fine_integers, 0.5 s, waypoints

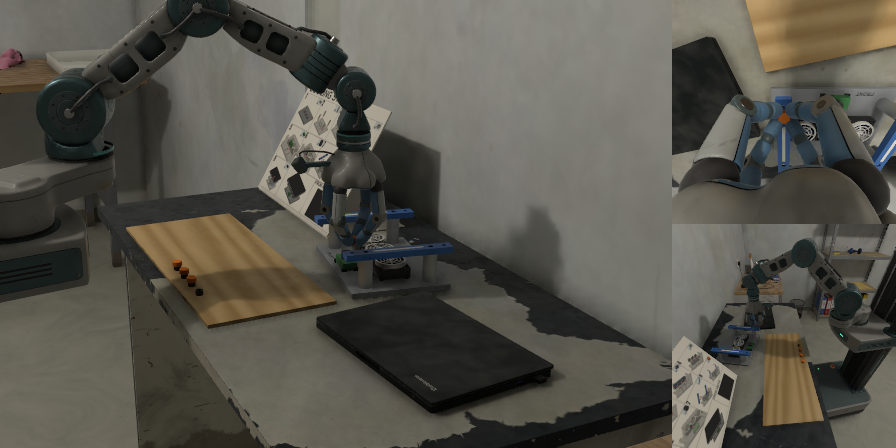R 615 -139 116, 0 0 -100, 89 46 0, 13, tips 0 -16 156, 16 0 157, 0 16 156, -16 0 157. Base. Camera -232 -1392 641, 52 80 -32, 84 -54 1
61493,-13857,11559,16347,26778,-10,1295,0,-1559,15629,1587,0,15668,0,1636,15632,-1585,0,15672,0,0,0

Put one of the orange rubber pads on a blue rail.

61502,-13866,10182,16344,26777,-9,0,0,-776,15243,173,0,14914,0,300,14950,-174,0,14921,2,0,-3
